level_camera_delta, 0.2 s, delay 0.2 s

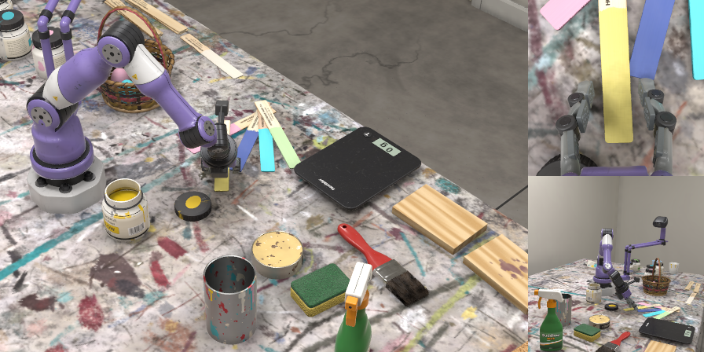R -83 1152 1349, -1 83 56, 100 0 1, 44. Camera 1173, 0 66 75, 100 0 0

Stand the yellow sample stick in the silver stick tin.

R500504500500500500500
